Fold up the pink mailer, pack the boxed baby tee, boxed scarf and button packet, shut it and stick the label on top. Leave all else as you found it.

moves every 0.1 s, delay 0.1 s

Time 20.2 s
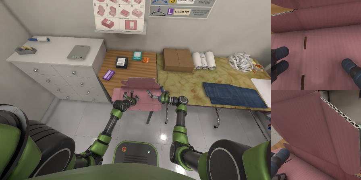C557 R535672363434498575575499566079t500451646i512547647m488548646e560659252 L490697363496561579597521488079t500548646i512452647m488451647e443659242

hold
hold
hold
R505502506492501500500m500495501 Lt500515499
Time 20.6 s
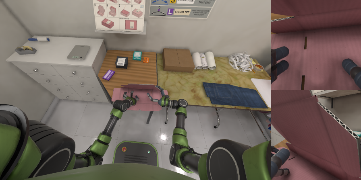C557 R535674360433493574574494567079t500451646i512547647m488548646e559659250 L490697363496561579597521488080t500549645i512452647m488451647e443659242

R511504512485501500500
R516505517479502500500
R518505518477502500500
R519506519476502500500m500499500
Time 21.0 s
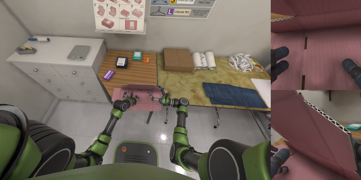C557 R539675364434505575575504566077t500451646i512547647m488544647e561659254 L491697363496561579597521488080t500549646i512452647m488451647e443659242

R518505519476502500500m500501500
R518505519476502500500
R517504519477503500500m500503500 Lt500515498
R516503519477503500500
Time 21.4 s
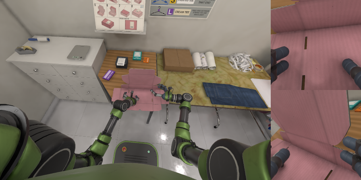C557 R545677370435526572576522561078t500451646i512548647m488545647e564657261 L490697363496561579597521488080t500549646i512452647m488451647e443659242

R516503520477503501500m500503500
R516504520477502501500
R516504521477502500500
R516504520477502500500
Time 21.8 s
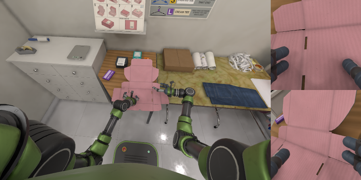C557 R550679376437544564578538550079t500451646i512548647m488547647e568654271 L490697363496561579597521488080t500549645i512452647m488451647e443659242

R515504520477502500500
R513506519477502500500
R511510519478502500500
R508523523484502500500
